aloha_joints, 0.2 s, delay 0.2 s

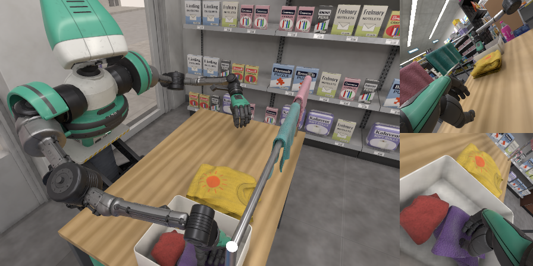R joints 83 24 -51 41 75 -90 -79, 655 -242 37, 1 -29 -96, 2 96 -29, 12, tips 15 33 124, 21 61 125, 4 61 125, -13 61 122, -27 63 109. L joints 20 64 2 95 115 -64 -59, 530 335 117, 23 -35 -91, -51 75 -42, 34, tips 14 -23 124, 21 -72 126, 4 -71 126, -13 -72 122, -28 -74 109. Torso joints 171. Base. Camera 810 -545 666, -39 74 -55, 89 46 -2
[0.355, 1.115, 0.028, 1.653, 2.015, -1.120, -1.031, 0.35, 0.014, -0.023, 0.124, 0.021, -0.072, 0.126, 0.004, -0.071, 0.126, -0.013, -0.072, 0.122, -0.028, -0.074, 0.109, 1.447, 0.411, -0.898, 0.712, 1.309, -1.574, -1.379, 0.13, 0.015, 0.033, 0.124, 0.021, 0.061, 0.125, 0.004, 0.061, 0.125, -0.013, 0.061, 0.122, -0.027, 0.063, 0.109, 0.171, 0.000, 0.000, 0.000]

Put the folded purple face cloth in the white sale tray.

[0.356, 1.115, 0.028, 1.653, 2.014, -1.120, -1.031, 0.35, 0.015, -0.022, 0.124, 0.021, -0.072, 0.126, 0.004, -0.071, 0.126, -0.013, -0.072, 0.122, -0.028, -0.073, 0.109, 1.429, 0.445, -0.888, 0.751, 1.314, -1.584, -1.379, 0.03, 0.016, 0.042, 0.121, 0.021, 0.056, 0.124, 0.004, 0.059, 0.124, -0.013, 0.056, 0.122, -0.027, 0.058, 0.109, 0.171, 0.000, 0.000, 0.000]
